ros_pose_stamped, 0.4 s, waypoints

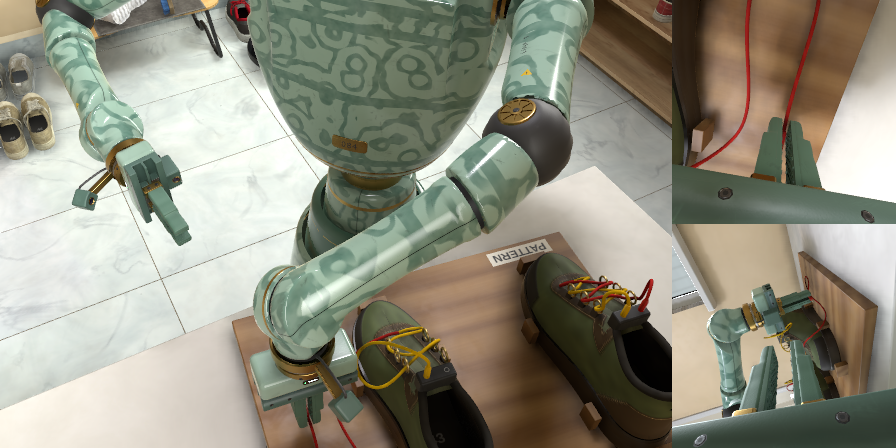R 456 -138 143, 58 81 -11, -11 -5 -99, 14. L 608 98 61, 6 4 -100, 63 -77 1, 6. Base. Camera 973 255 862, -62 -21 -75, -33 95 1
right_pose: {position: {x: 0.4556, y: -0.1383, z: 0.1429}, orientation: {x: -0.701, y: 0.249, z: -0.185, w: 0.642}}
right_gripper: {position: 0.0141}
left_pose: {position: {x: 0.6075, y: 0.0977, z: 0.0608}, orientation: {x: -0.941, y: -0.337, z: -0.035, w: 0.008}}
left_gripper: {position: 0.0058}
base: {forward: 0.0000, left: 0.0000, turn_left: 0.000}

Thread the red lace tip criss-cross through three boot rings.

right_pose: {position: {x: 0.4555, y: -0.1385, z: 0.1429}, orientation: {x: -0.701, y: 0.249, z: -0.185, w: 0.642}}
left_pose: {position: {x: 0.5730, y: 0.0468, z: 0.1126}, orientation: {x: -0.850, y: -0.524, z: -0.024, w: -0.049}}
left_gripper: {position: 0.0005}
